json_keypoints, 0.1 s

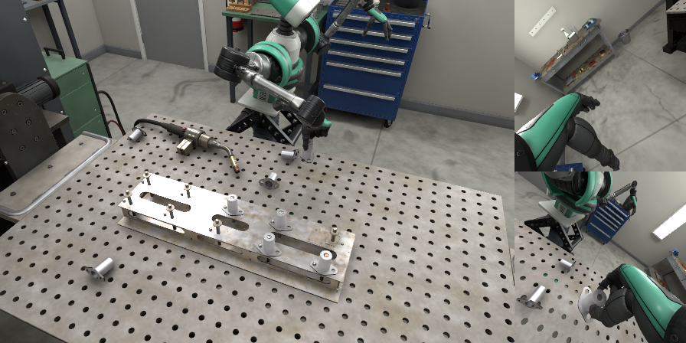R 318 -506 231, -6 5 -100, 3 100 5, 16, tips 16 25 124, 16 67 126, 7 45 63, -10 43 56, -22 42 51. L 368 468 260, 0 0 -100, -100 0 0, 96, tips 15 12 123, 21 -106 124, 4 -106 125, -13 -107 122, -28 -104 102. Base. Camera 541 -1453 916, -30 70 -64, 92 39 0
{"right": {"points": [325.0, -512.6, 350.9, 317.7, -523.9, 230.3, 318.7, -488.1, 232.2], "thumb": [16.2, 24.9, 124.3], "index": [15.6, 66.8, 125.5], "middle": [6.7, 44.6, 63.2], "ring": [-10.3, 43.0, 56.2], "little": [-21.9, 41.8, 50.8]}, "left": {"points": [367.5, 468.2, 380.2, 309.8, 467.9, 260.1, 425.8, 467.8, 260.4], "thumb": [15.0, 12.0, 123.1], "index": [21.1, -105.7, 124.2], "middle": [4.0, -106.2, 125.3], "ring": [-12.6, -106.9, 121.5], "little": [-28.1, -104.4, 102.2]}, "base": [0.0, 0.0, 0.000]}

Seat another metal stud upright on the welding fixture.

{"right": {"points": [312.8, -544.2, 341.7, 304.5, -544.8, 221.5, 308.5, -524.4, 222.9], "thumb": [17.4, 41.9, 120.0], "index": [17.3, 50.3, 120.8], "middle": [6.7, 44.6, 63.1], "ring": [-10.6, 42.5, 55.9], "little": [-21.5, 41.8, 50.7]}, "left": {"points": [367.2, 468.1, 380.3, 309.5, 467.9, 260.2, 425.5, 467.8, 260.5]}, "base": [0.1, 0.1, 0.000]}
